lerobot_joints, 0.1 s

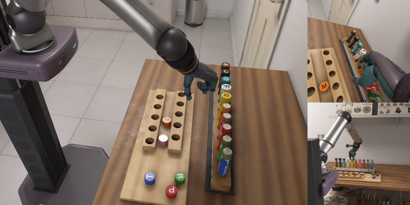R joints 30 45 17 85 34 37 -86, 628 -86 157, 0 -1 -100, 76 65 0, 27, tips 15 18 124, 15 77 126, 6 43 74, -10 40 66, -21 39 59. Torso joints 775. Base. Camera 613 -753 685, -14 74 -65, 98 18 -1
{"j1.pos": 30.4, "j2.pos": 45.0, "j3.pos": 16.7, "j4.pos": 84.6, "j5.pos": 34.3, "j6.pos": 36.8, "j7.pos": -86.0, "grip.pos": 28, "thumb_x.pos": 15.1, "thumb_y.pos": 17.7, "thumb_z.pos": 124.4, "index_x.pos": 15.3, "index_y.pos": 76.6, "index_z.pos": 125.9, "middle_x.pos": 6.1, "middle_y.pos": 43.4, "middle_z.pos": 74.1, "ring_x.pos": -10.2, "ring_y.pos": 40.2, "ring_z.pos": 65.9, "little_x.pos": -21.3, "little_y.pos": 39.2, "little_z.pos": 59.3, "t1.pos": 775.4, "forward.pos": 0.0, "left.pos": 0.0, "turn_left.pos": 0.0}

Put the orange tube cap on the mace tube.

{"j1.pos": 35.0, "j2.pos": 48.2, "j3.pos": 20.3, "j4.pos": 85.5, "j5.pos": 32.0, "j6.pos": 41.7, "j7.pos": -97.3, "grip.pos": 28, "thumb_x.pos": 14.4, "thumb_y.pos": 17.8, "thumb_z.pos": 124.7, "index_x.pos": 15.3, "index_y.pos": 77.3, "index_z.pos": 125.9, "middle_x.pos": 6.1, "middle_y.pos": 43.5, "middle_z.pos": 74.3, "ring_x.pos": -10.2, "ring_y.pos": 40.6, "ring_z.pos": 65.4, "little_x.pos": -21.0, "little_y.pos": 39.1, "little_z.pos": 59.4, "t1.pos": 775.4, "forward.pos": 0.1, "left.pos": 0.0, "turn_left.pos": 0.0}
